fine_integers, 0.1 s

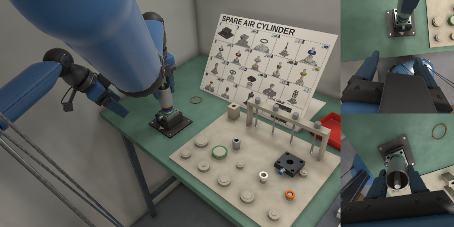R 494 143 941, -1 0 -100, 94 -33 -1, 46. L 354 205 954, 46 -20 -86, -39 -92 0, 80. Base. Camera -8 -416 1431, 53 58 -61, 64 -75 -15
49413,14256,94101,-25640,-18098,67,4638,35401,20496,95428,28769,-5803,7756,8009,0,0,0

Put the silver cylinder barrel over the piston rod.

49425,14251,92715,-25653,-18063,21,3756,35380,20489,95433,28766,-5804,7758,8009,1,-13,-1
